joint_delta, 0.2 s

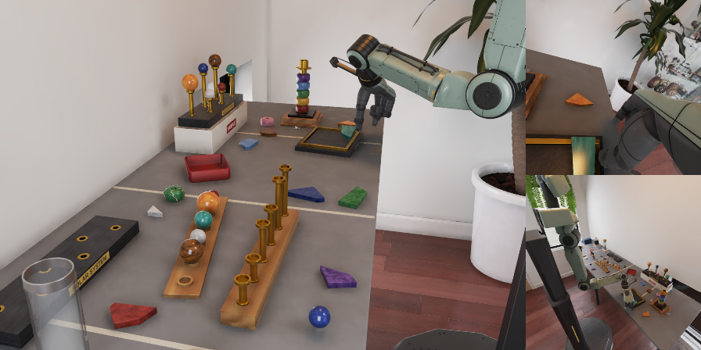R joints 36 -2 107 -37 -96 89, 339 -346 51, 13 -10 -99, -63 -78 0, 35, tips 20 19 149, 19 94 150, 8 52 89, -13 48 79. Torso joints 768. Base. Camera 431 1057 452, 14 -91 -38, -99 -16 0

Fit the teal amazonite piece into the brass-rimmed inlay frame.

R500503520498482486500t500500500i500500500m500500500r500500499 B500500500
